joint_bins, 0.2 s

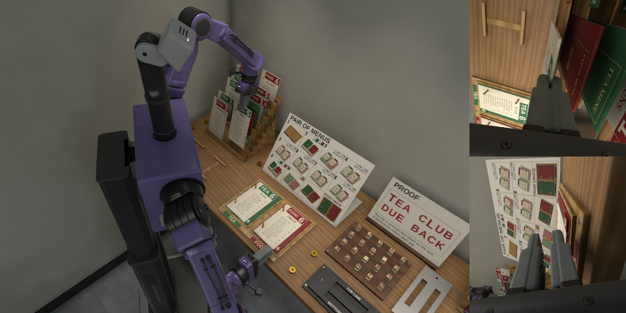R joints 26 63 73 108 106 -82 64, 337 -187 40, 89 46 0, 8 -16 -98, 13. L joints 156 15 -22 110 16 -67 -69, 395 396 265, -20 -13 -97, 87 43 -24, 2. Torso joints 832. Base. Camera 67 -757 1177, 17 68 -72, 97 -24 0

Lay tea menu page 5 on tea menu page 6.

136 137 127 152 123 133 113 59 126 133 139 111 152 83 147 0 128 128 128 128
